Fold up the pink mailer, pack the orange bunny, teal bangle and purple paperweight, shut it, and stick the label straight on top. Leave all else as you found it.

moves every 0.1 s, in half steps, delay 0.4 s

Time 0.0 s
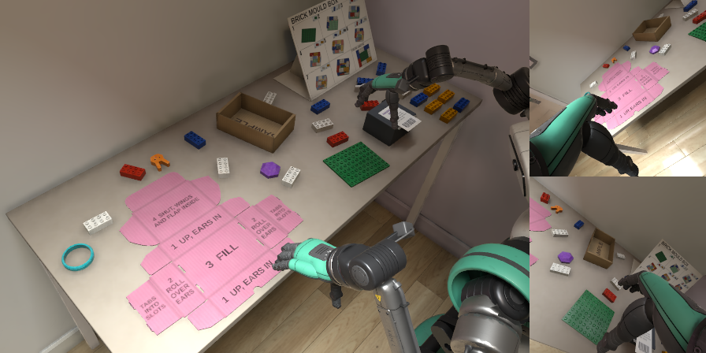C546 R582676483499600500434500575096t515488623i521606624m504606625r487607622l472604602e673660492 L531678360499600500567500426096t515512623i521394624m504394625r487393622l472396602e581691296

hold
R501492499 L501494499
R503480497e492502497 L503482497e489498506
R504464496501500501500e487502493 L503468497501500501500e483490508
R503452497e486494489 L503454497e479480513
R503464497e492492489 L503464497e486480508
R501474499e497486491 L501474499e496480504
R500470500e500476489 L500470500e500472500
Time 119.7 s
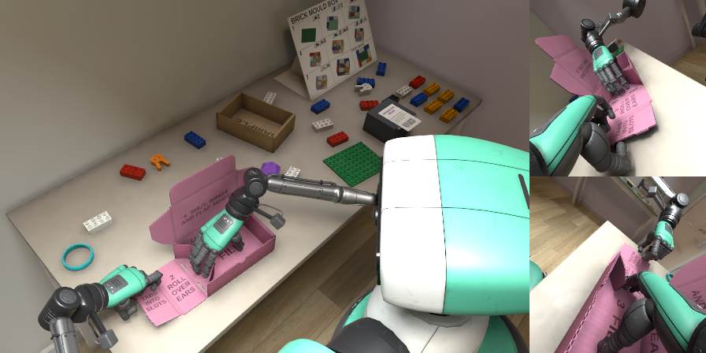C546 R486730403497600498425497433096t515489622i521598626m504605626r488606622l472606601e585691420 L446730374517596520438526426028t516483606i516424607m506456574r490460566l479461559e461682278

Ri500502499m496504500 L538430510511506489500t500498500i500501500
Ri500501500 L544422513519508482500t500496499i500504499m500500499r500500499l500500499
Ri500498501m496504501 L551428523523508478500t501494499i501506498m500500497r500500497l501500497
Ri501498501m496505501 L555440533523504478500t501491498i501508497
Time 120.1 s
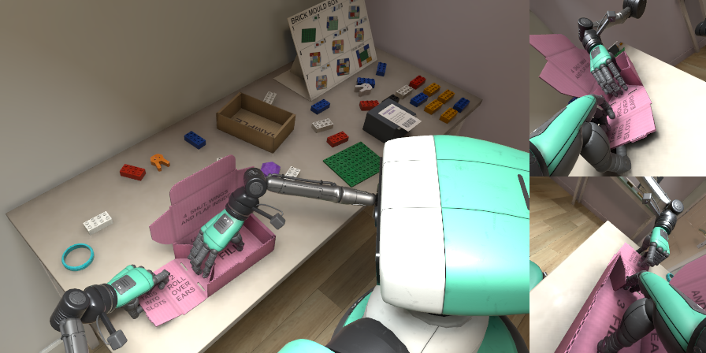C546 R486730403497600498425497433096t515489622i521599626m504606626r488606622l471606601e585691420 L450733378519595523439530427028t516483607i516424607m506456574r490460566l479461559e461684279

Ri501499500l499502498 L558452544517502480500i501506498m500500497r500500497e507514513
Rl499502498 L560466553509500489500t502491498i501506499m500500497r500500497l501499497
Rl499502498 L542486540m500500497
Ri500499501l499503497 L493506499t502499501i499495503m500500502r500499503l500500504
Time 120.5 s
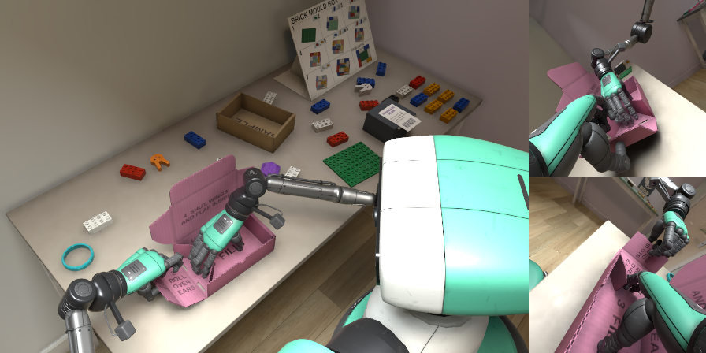C546 R486730403497600499425497433096t515489622i520600626m504606625r488606622l471606601e585691420 L462715382532588536440548436023t515480606i517428606m506456572r490460564l479461558e463685277

Ri500499500l499503497 L452510463t502502501i498492503r500500505l499499504
Ri500498500l499503497 L440504453501500499500t502504501l500500503
Ri500499500 L442498456503500497500t501505500i499495500m500502503l500500502
Ri500502499 L442494458503498497500t500504500i500496500m500501502l500501501
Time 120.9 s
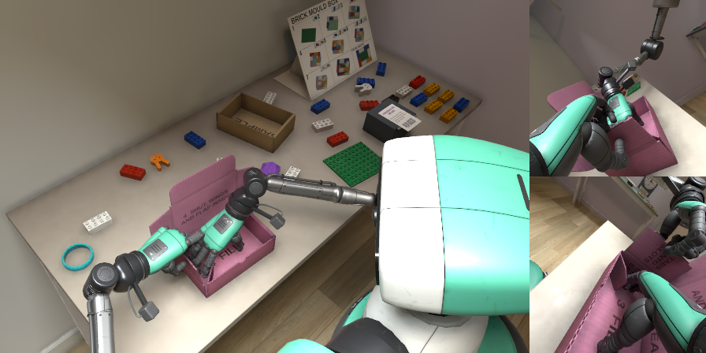C546 R486730403497600498425497433096t515489622i521599626m504606625r488606622l471606601e585691420 L472708390538583540444555439018t515478606i518434605m506455571r490460561l479460555e463686280

Ri500505498m496506500 L437494455506494492500t499504500i500496500m500501501e497486472
Rt499503501i500506498 L434494453516490485500i500497500
Ri500508497 L444496460516490485500
Ri500509497m496506500 L468500481509494492500
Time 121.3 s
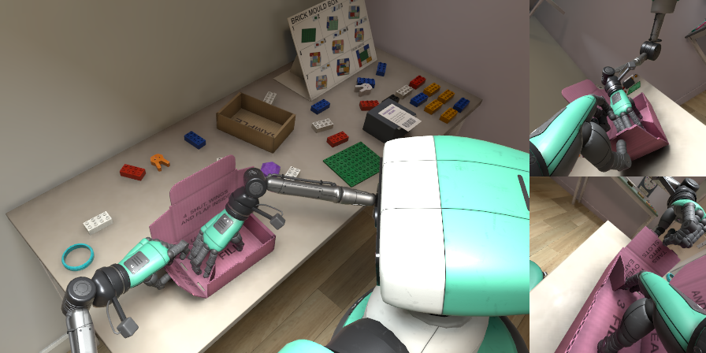C546 R486730403497600498425497433096t515489622i521597627m504606625r488606622l472606601e585691420 L463708382538582542444557440025t517481607i516426608m506456574r490460566l479460559e463685275

Ri500510496 L487502498
Rt500503500m496507500
Ri501507497
Ri501507497m499502501l499502498
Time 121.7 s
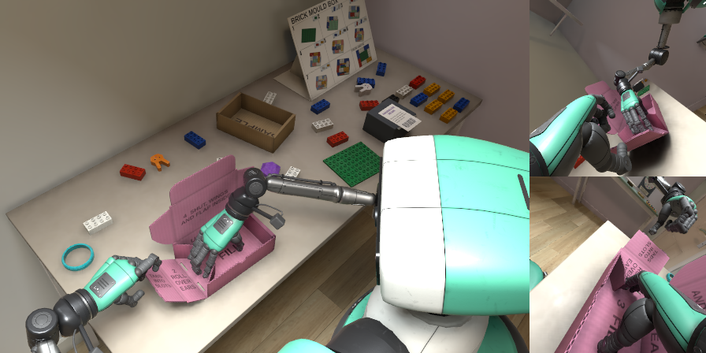C546 R486730403497600499425497433096t515489623i521599626m504606625r488606622l472606601e585691420 L450706371542575552453567442030t516484607i516422607m506457575r490460566l478461560e464684269

Rt499504501m499499501l499502498
Rm500498502l499502498 L499502504
Rm500496502l498503497
Rm500496502l498503497
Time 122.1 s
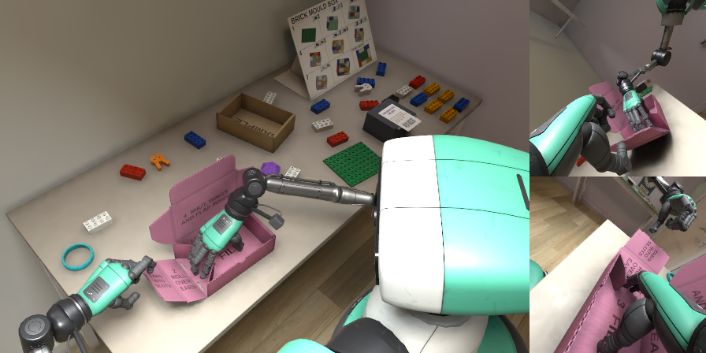C546 R486730403498600499425498434096t516489622i521605624m502612624r488606622l472606601e585691420 L450706371542574552453567442030t516484607i516422607m506457575r490460566l478461560e464684269

Rm501495502
Rt498505501m501494502
Rt498504501m501493502l499503497
Rm501492503l499503497
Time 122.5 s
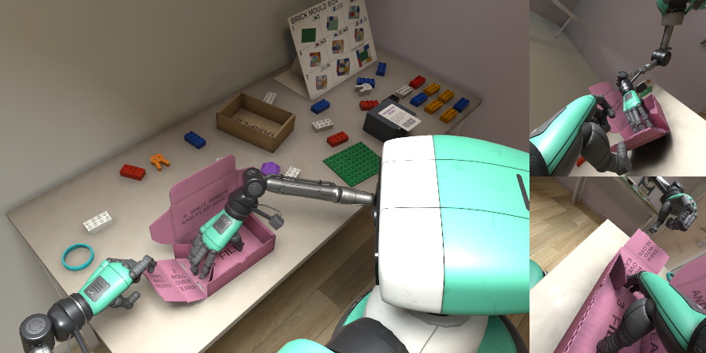C546 R486730403498600499425498434096t516488622i521606624m502611625r488606622l472606601e585691420 L450706372542574552453567442030t516484607i516422607m506457575r490460566l478461560e464684269

Rm501491503l499503497
Ri501504499m501490503 Lt500501501i500498502
Rm501490503 Lt501504508i500493510m499499511
Rt497505501m502489503 Lt502513514i502483516m499486534
Ri501500500m502488503 Lt499522515i506476514m499463547
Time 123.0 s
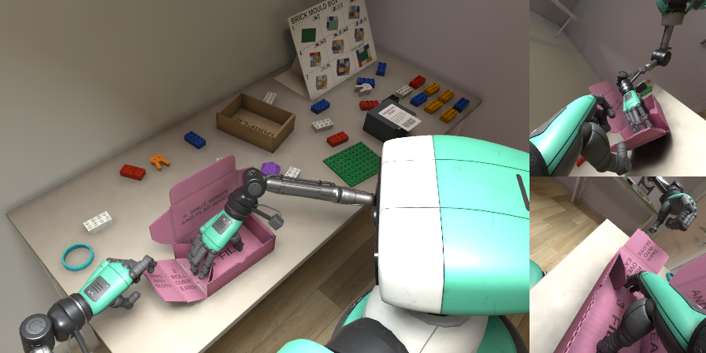C546 R485730403498600499425498434096t516488622i521606624m503611624r488606622l472606601e585691420 L450706372542574552453567442030t516484607i516422607m506457575r490460566l478461560e464684269

Ri500499501m502487503 Lt498522509i505481507m501442539
Ri500498501m502486503l498503497 Lt499515503i506491501m501455518
Ri500497501l498503497 Lt499507499i503498499m501473502
Ri500497501m502485503l498503497 Lm501488499
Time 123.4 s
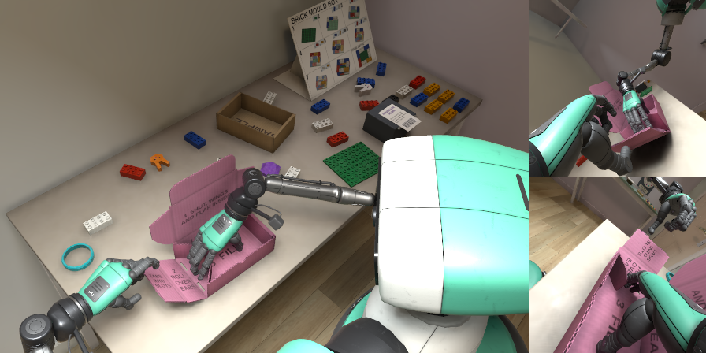C546 R485730403498600499425497434096t516488622i522610623m503611625r488606622l472606601e585691420 L450706372542574552453567442046t518492618i517409621m505452597r490460566l478461560e464684269

Rt496505501i499498501m502485503l499503497
Rm502484503l499503497
Rm502483503l499503497
Ri500499500m502483503 Lm500499500
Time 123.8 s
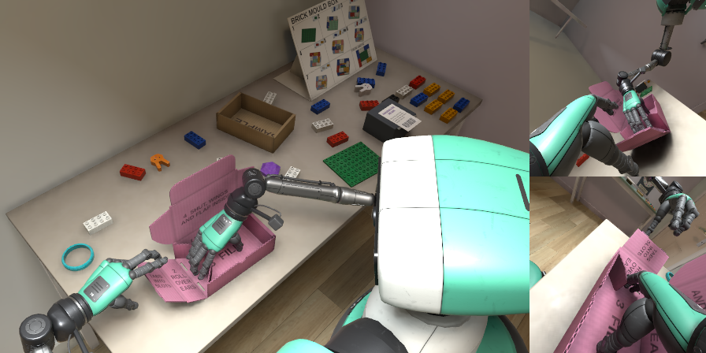C546 R485730403497600499425497434096t516487622i522607624m504610624r488606622l471606601e585691420 L450706372542574552453567442096t516511623i523397625m506398625r490460566l478461560e464684269

Rm502482503
hold
Rm502481503
Rt496506501
Rm502480503
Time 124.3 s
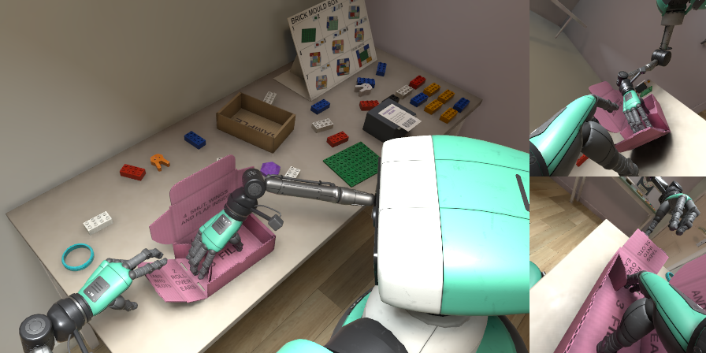C546 R485730403497600499424497435096t515487622i521606624m504609624r488606622l472606601e585691420 L450706372542574552453567442096t515512623i523398626m507394625r490460566l478461560e464684269

Ri500499500
Ri500498501m502479503
Ri500497501m502478503
Ri500496501
Ri500496501m502477503
Ri500496501l499502497
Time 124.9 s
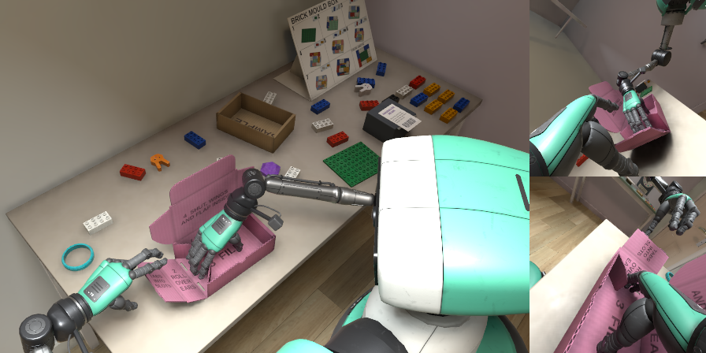C546 R485730403497600499424497435096t515487622i521605624m504609624r488606622l472606601e585691420 L450706372542574552453567442096t515512623i523398626m507394625r490460566l478461560e464684269

Ri500495502m502476503
hold
Ri501496501
Rt496504500i501498500m502478502l498503497
Rt497504500i501500499l498503497
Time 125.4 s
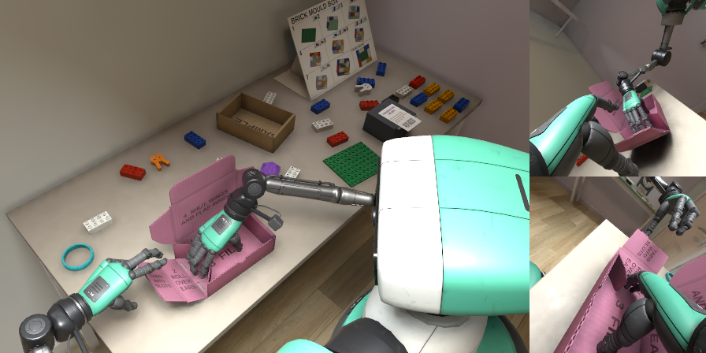C546 R485730403497600499425497434096t515487622i521601625m504609625r488606622l472606601e585691420 L450706372542574552453567442096t515512623i523398626m507394625r490460566l478461560e464684269

Ri500502499m501483502l498503497
Rt496504500i500501500m501486502l499503497
Ri500499501m500489503l499502497
Rt498503501m500491503
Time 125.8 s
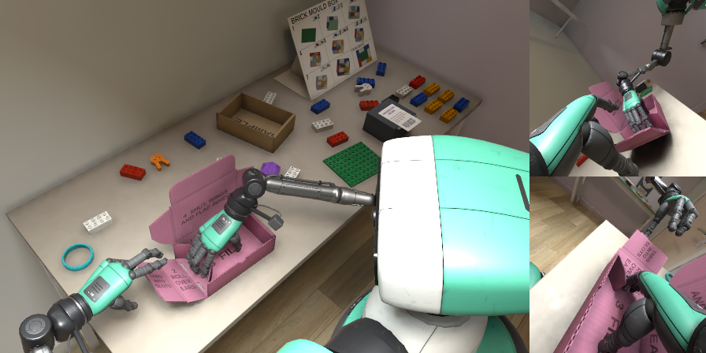C546 R485730403497600498425496434095t514489623i521597626m505601625r488606622l471606601e585691420 L450706372542574552453567442096t515512623i523398626m507394625r490460566l478461560e464684269

Rt500503501i500499500m500493503
Rm500495503
Rt502502501i499502499m500496503
Rt502501500m500498502
